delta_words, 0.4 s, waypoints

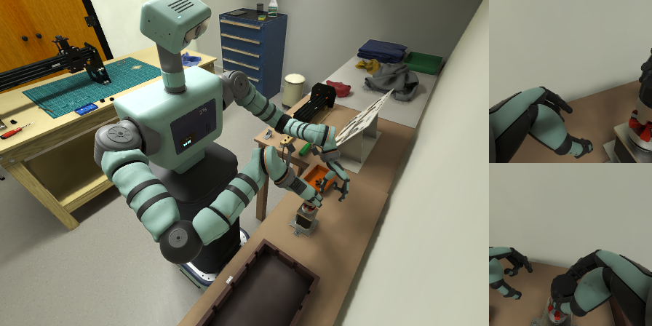R 199 559 433, 46 82 34, 60 0 -80, 34, tips 12 15 104, 17 62 105, 4 61 105. L 289 619 483, -32 82 -48, -83 0 55, 34, tips 13 -7 105, 13 -71 105, 5 -37 62. Base. Camera 1577, -1 69 72, 100 1 0

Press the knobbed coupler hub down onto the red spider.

R right 2 down 1 away 3 tipaway 0 close 15t502525493i500484496m500492497 L near 1 tipaway 0 open 1t500500500i500499500m500500500 B500500500
